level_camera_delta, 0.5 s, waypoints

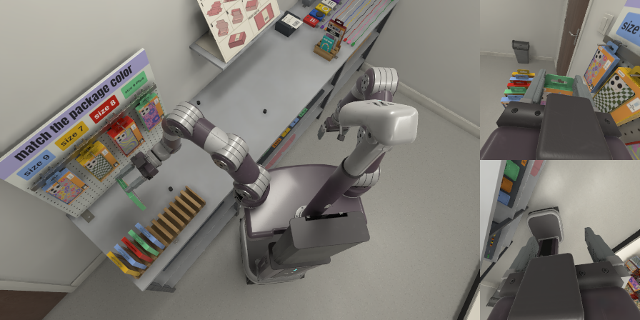R 447 1220 690, 0 100 0, 99 0 11, 94. L -403 1063 388, -74 18 -65, -66 0 76, 55. Base. Camera 1435, 2 91 42, 100 -2 0

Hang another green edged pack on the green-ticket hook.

R501500500500500500500 L550485637500575500497 B500500500
